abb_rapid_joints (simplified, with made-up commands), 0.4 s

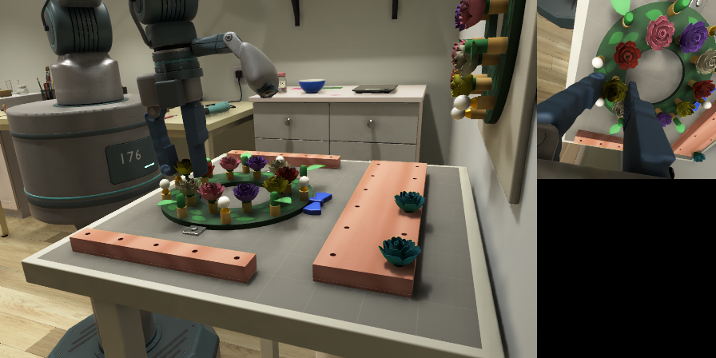R joints 21 36 112 6 28 48, 521 -174 853, 8 2 -100, 96 27 8, 33. Torso joints 165. Camera 942 -617 1024, -52 80 -31, 84 53 -5
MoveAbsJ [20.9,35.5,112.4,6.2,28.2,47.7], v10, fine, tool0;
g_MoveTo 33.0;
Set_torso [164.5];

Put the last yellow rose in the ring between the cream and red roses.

MoveAbsJ [20.9,37.4,112.4,6.6,26.3,47.3], v40, fine, tool0;
g_MoveTo 29.4;
